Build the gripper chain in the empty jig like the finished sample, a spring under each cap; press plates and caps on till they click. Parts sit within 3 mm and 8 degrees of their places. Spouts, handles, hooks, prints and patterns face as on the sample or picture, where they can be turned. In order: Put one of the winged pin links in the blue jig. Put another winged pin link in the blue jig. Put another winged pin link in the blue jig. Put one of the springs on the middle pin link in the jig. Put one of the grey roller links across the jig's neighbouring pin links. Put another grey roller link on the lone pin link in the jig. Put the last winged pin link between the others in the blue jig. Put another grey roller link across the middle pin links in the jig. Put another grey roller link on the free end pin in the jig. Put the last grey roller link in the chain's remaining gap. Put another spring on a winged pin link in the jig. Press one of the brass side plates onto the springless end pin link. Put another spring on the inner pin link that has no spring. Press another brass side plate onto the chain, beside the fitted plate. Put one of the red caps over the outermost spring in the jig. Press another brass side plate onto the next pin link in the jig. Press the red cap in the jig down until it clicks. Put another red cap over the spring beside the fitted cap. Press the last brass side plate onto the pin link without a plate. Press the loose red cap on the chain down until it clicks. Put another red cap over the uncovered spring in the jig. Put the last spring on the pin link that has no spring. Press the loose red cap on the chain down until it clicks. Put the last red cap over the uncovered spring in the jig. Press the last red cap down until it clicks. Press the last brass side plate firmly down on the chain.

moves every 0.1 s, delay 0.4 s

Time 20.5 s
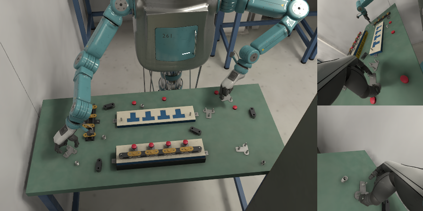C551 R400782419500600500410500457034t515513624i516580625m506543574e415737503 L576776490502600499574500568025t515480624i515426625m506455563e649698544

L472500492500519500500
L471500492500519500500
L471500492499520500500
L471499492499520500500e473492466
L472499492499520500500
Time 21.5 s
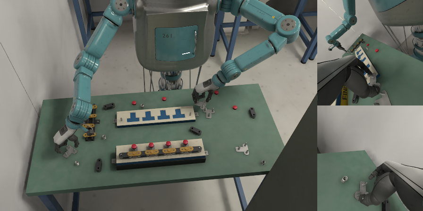C551 R400782419500600500410500457034t515513624i516580625m506543574e415737503 L546776481500600495600500503025t515480624i515426625m506455563e630695507

L471499492499520500500
L471499492499520500500e465509483
L471500493499519501500e465509485
L471500492499519501500e462509486
L472501492499520500500
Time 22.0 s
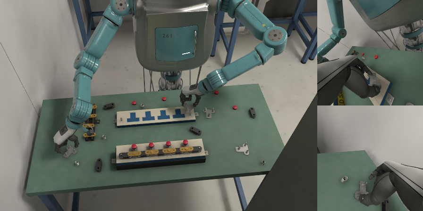C551 R400782419500600500410500457034t515513624i516580625m506543574e415737503 L531776477498600494595500468025t515480624i515426625m506455563e616701496

L472502491499520500500
L473505492499519501500
L474507493499517501500
L479510495499514500500t499489498
L485511496499510500500
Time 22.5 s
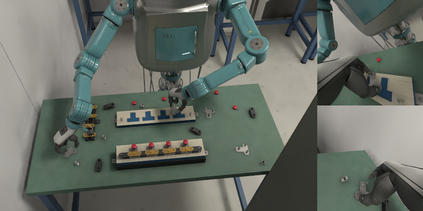C551 R400782419500600500410500457034t515513624i516580625m506543574e415737503 L516776472495600494578500437025t515480624i515426625m506455563e597706489

L492511498499505500500
L497508498499502500500
hold
L500502500500500500500
hold
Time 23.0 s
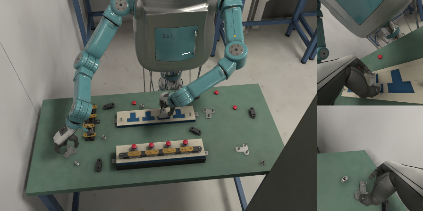C551 R400782419500600500410500457034t515513624i516580625m506543574e415737503 L505781469493600495559500419024t514480624i515426625m506455563e577712487

hold
hold
hold
R500506500 L501499500500502499500
R500511500 L501500501501503498500
